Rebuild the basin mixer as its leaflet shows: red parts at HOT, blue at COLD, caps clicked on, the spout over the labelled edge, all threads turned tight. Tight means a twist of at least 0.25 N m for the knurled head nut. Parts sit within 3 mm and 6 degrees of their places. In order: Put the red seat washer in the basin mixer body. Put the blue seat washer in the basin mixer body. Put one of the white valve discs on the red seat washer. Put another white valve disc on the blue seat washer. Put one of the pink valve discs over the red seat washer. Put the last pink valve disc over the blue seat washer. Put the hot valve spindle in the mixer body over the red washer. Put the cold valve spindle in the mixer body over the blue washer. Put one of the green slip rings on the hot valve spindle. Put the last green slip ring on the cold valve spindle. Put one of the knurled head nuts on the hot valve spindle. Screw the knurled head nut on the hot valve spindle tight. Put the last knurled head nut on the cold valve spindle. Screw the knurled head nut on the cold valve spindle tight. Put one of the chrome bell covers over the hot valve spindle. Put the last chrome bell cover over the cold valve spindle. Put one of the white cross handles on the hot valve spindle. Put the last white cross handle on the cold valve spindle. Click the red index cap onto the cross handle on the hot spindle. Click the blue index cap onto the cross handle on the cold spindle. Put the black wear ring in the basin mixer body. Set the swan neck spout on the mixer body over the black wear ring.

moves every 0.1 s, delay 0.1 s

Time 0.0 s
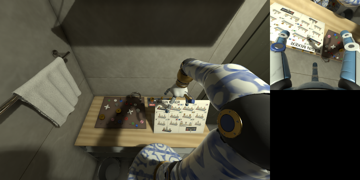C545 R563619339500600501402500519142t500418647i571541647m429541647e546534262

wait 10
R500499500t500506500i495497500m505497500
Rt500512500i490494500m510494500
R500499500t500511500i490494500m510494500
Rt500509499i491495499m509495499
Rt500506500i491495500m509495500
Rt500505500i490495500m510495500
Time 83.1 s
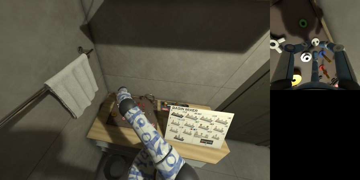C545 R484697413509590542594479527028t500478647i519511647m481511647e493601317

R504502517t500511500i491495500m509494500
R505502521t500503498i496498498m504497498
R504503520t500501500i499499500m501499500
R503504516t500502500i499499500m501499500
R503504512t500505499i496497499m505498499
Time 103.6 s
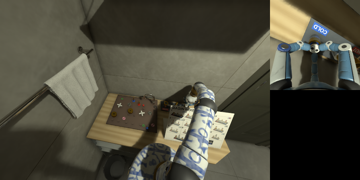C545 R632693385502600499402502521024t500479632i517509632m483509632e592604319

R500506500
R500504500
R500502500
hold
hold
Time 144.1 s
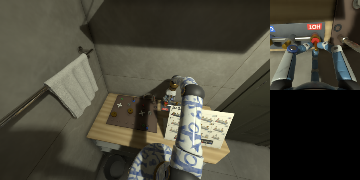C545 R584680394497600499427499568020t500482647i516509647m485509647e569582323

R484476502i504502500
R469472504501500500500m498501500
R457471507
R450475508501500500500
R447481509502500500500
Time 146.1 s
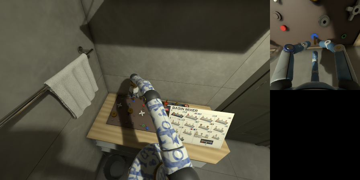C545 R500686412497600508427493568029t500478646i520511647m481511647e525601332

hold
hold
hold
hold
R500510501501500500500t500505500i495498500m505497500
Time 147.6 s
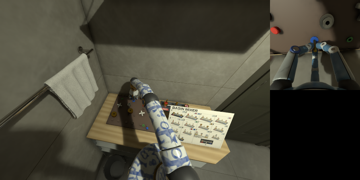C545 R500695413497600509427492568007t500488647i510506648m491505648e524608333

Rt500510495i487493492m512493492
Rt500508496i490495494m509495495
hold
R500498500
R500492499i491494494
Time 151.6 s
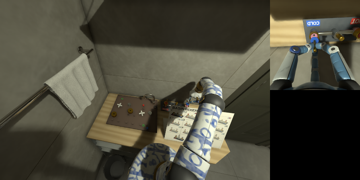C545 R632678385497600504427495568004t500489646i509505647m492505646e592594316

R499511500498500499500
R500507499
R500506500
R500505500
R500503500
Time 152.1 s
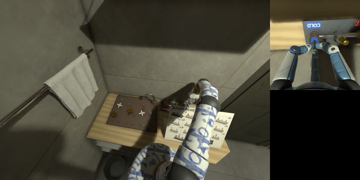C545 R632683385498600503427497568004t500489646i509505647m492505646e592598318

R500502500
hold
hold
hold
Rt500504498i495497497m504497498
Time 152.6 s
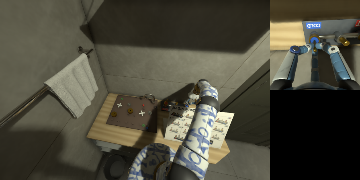C545 R632683385498600503427497568004t500489646i509505647m492505646e592598318

Rt500501500i499500500m501500500
Rt500499500i501500500m499500500
Rt500498500i501501500m498501500
Rt500498499i502501499
Rt500497500i502501500m497501500
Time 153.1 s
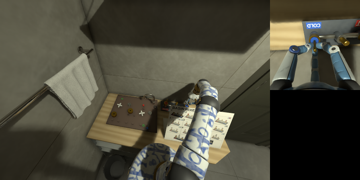C545 R632683385498600503427497568009t500487647i511506647m490506647e592598318

Rt500498500i502501500
Rt500499500m498501500
hold
Rm499501500
hold
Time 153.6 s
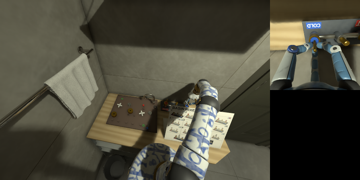C545 R632683385498600503427497568013t500485646i513507647m488507647e592598318

hold
R500492500t500495500i505503500m495503500
R498485499t500494500
R491479498500502501500m495503500
R480478497501503502500
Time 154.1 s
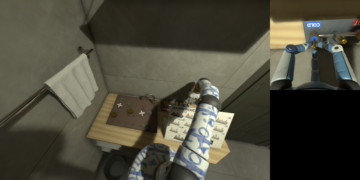C545 R631679385498600503427497568023t500480646i516509647m484509647e591596317

R463477496502505503500i501501500
R448478494502508505500
R440482494502509506500
R438487496502509506500
R437492498502510506500
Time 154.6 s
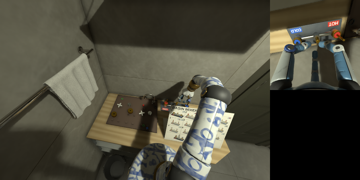C545 R608669383492599508437489577026t500479646i518510647m482511647e584574312

R436494499502510507500
R437497500502510507500
R437499502502510507500
R437500504502510508500
R437502505502510508500
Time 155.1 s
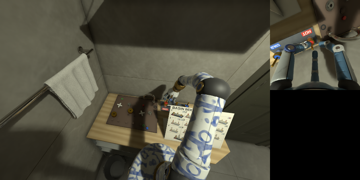C545 R574667384483597515455478586026t500479646i518510647m481511647e571562308

R438504506501510508500
R438505508501510508500
R438507510501511508500
R439508511501511508500
R439510512501510508500
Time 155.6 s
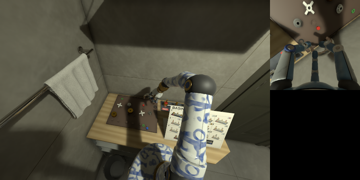C545 R537670390473593523478471593026t500479646i518510647m481511647e558561312

R440511514501510508500
R441513516501510508500
R442515517501510508500
R443517519501510509500
R444519521501510509500
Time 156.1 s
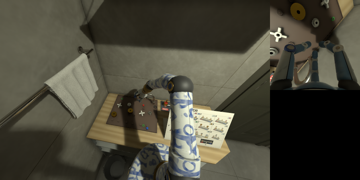C545 R506677399464589529500469595026t500479646i518510647m481511647e545570321

R446521523501509509500
R447524524501509509500
R450527525500509508500
R454530526500508508500
R466528521501506506500
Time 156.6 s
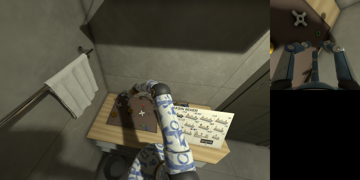C545 R478691413456583535520471594026t500479646i518510647m482511647e530591330

R480524515502504504500
R490516508502503503500
R497510504
R500504502
hold
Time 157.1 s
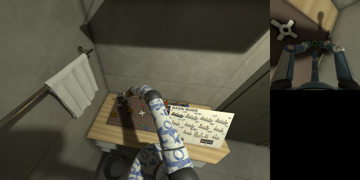C545 R472698417455581538525471592026t500479646i518510647m482511647e527601332

hold
R501500500
hold
hold
R494501506499500499500t500502500i497498500m503498500
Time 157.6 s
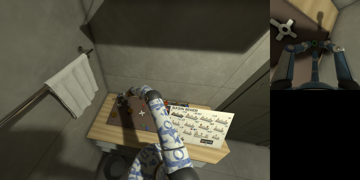C545 R472699417455580538525470592026t500479646i518510647m482511647e527601332

R487501512t500505500i495497500m505497500
R483503514
R486503512t500502500i499499499m502499499
R491504508t500503499i495497498m505497498
R495504504t500502500i499499500m502499500
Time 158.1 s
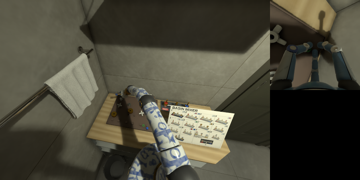C545 R465700423455581537524471593015t500484646i513507646m487508646e519612332

R498504502t500503499i496498499m504498499
R500502501t500506497i492495496m508496496
R500502500t500500501i501501501m499501501
hold
Rt500497502
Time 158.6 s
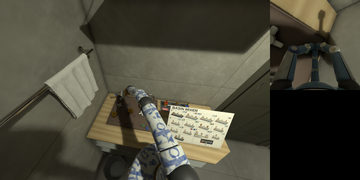C545 R464701423455581537525471592007t500488646i509505645m491505645e518614332

hold
hold
hold
R501501500
hold
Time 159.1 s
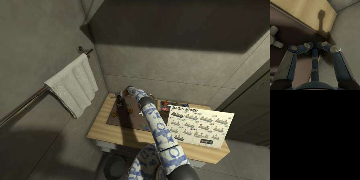C545 R464701423455581538525471592013t500486647i512507647m488507647e518615332

R500502500
hold
R500501500
R500501500
R500502500
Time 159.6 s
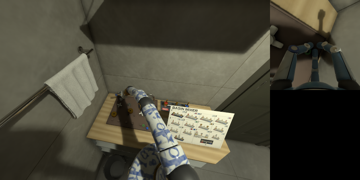C545 R465702424455581538525471592013t500486647i512507647m488507647e518615332

hold
hold
hold
hold
Rt500499500
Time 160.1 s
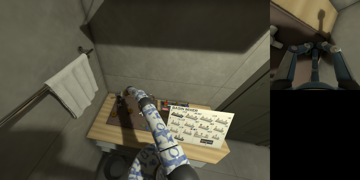C545 R464703424455581538525471592013t500486647i512507647m488507647e518616332

hold
hold
R501499499
R503499498
R506499497499499499500
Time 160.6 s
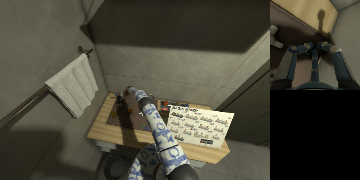C545 R465703423455581538525471592013t500485646i512507647m488507647e519615332

R511500496498498498500
R517500495497497496500
R526499494496495494500
R534499492494494492500
R540500490493493490500
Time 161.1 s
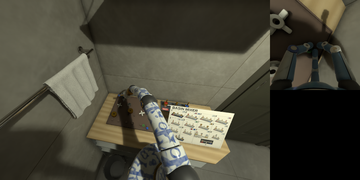C545 R476702420460587529516475595013t500486646i512507647m488507647e523610333

R545501489492492488500
R546501487492491487500
R545500485492491487500
R540500482493492488500
R534500481494493489500
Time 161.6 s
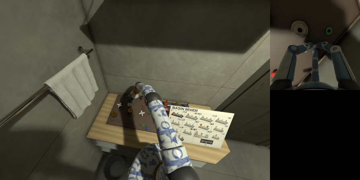C545 R499703412476596512497487599013t500485646i512507647m488508647e528605333

R524499484496494492500
R514499489497496494500
R506497494
R499494499
hold
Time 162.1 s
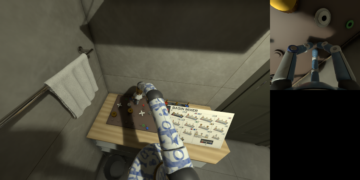C545 R507702406484598507491491599013t500485646i512507647m488508647e528600332

R499498500
hold
hold
R499494500
R498488501500500501500
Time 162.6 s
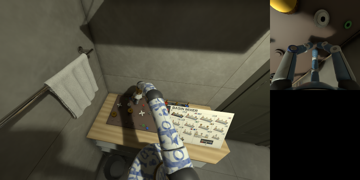C545 R506701407484599507491492599013t500485646i512507647m488508647e528600332

R491484504502502503500
R481484508503504506500
R466485515506506510500
R455489520508508513500
R449496523509509516500
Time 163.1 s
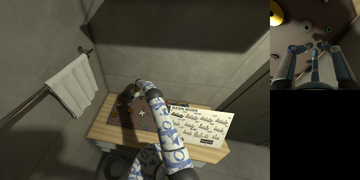C545 R493693413472595517501483599013t500485646i512507647m488508647e526598331

R450502522509509516500
R463508517506507512500
R478511510504504508500
R490510505
R497507502502501502500
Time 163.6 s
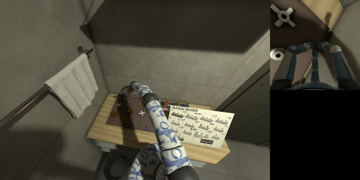C545 R476696421459587528514475596013t500485646i512507647m488507647e524607332

R498503501
hold
R500500500
hold
hold
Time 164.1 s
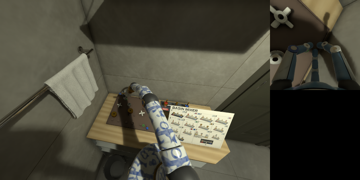C545 R475697421458586530515474595013t500485646i512507647m488507647e524608333

R500504501t500505500i496498500m504498500
R499507501t500503499i495497498m505497498
R499509501t500501500i498498500m502498500
R499509501t500501500i497498499m502498499
R499507501t500506498i493496497m507496497
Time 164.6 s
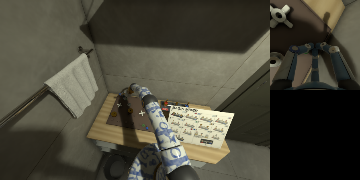C545 R475701422458586530515474595006t500488646i509505646m491505646e523612333

R500505500t500501500i499500500m501500500
R500502500t500503499i496498498m505497498
Rt500499501i502501501m498501501
hold
hold
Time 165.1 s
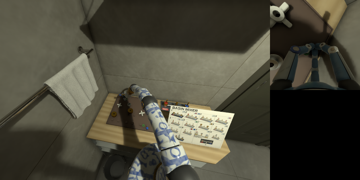C545 R475702422458586530515474595002t500490646i508504646m492504646e523614333

hold
R500500500
R500501500
R501502500
R501502500
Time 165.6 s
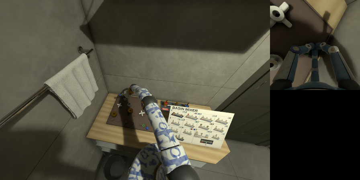C545 R475703422458586530515474595004t500490647i508505646m491505646e523614333

R500502500
hold
R500501499
R500500500
hold
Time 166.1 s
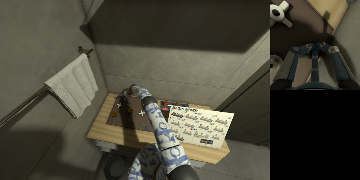C545 R475703422458586530515474595004t500490646i508505646m491505646e523615333

hold
hold
hold
hold
R502500499
